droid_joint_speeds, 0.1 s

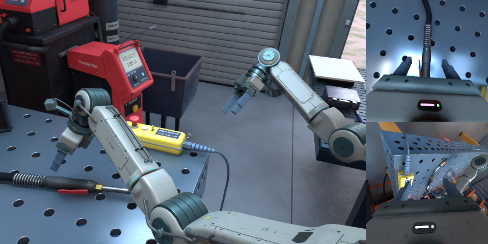R joints 65 -8 48 49 -108 -36, 761 14 189, -14 75 -65, -84 26 47, 85. L joints 61 19 51 -10 -90 -142, 813 537 123, 28 41 -87, 82 -57 0, 80. Torso joints 707. Camera 42 602 682, 74 -43 -52, -47 -88 6

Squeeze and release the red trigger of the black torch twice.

done
